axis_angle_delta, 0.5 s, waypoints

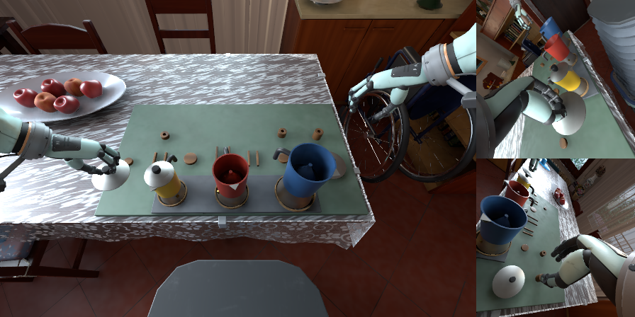R 469 -277 998, 0 0 -100, 49 87 0, 37, tips 13 14 104, 18 65 105, 3 64 105. L 366 294 922, 0 0 -100, -36 93 0, 11, tips 12 -27 104, 17 -50 105, 3 -50 104. Head 0 49. Camera 152 0 1319, 52 0 -85, 0 -100 0

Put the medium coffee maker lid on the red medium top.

right position: 0.0 0.0 -0.1; gripper: 3.7; thumb: 0.0 0.0 0.0; index: 0.0 0.0 0.0; middle: 0.0 0.0 0.0
left position: 0.2 -10.4 5.6; rotation: -0.01 0.02 -1.00 16.5; gripper: 0.0; thumb: 0.2 -1.2 -0.4; index: -0.1 0.9 -0.3; middle: 0.0 0.3 -0.1
